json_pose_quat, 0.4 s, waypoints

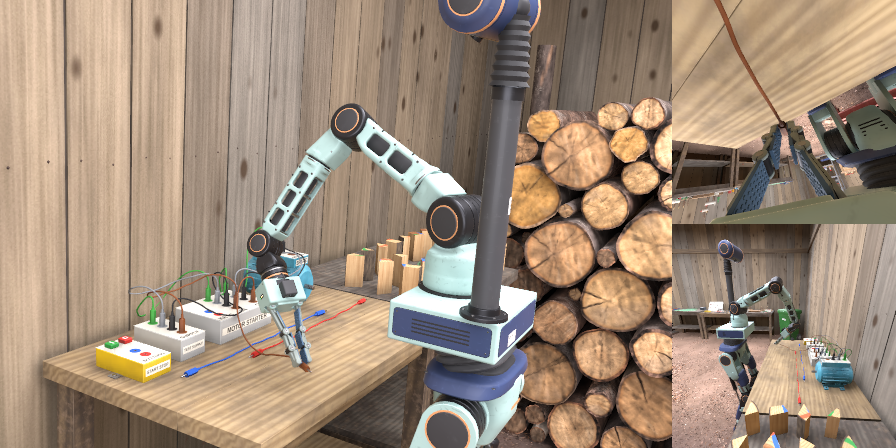R 321 128 69, -61 31 -73, -44 -90 -1, 13. Base. Camera -438 1335 646, 49 -85 -19, -86 -51 6
{"arm": {"position": [0.321, 0.128, 0.069], "rotation": [0.086, -0.907, 0.211, 0.355], "gripper": 0.013}, "base": [0.000, 0.000, 0.000]}

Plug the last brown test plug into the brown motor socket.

{"arm": {"position": [0.330, 0.111, 0.187], "rotation": [0.055, -0.949, 0.201, 0.239], "gripper": 0.007}}
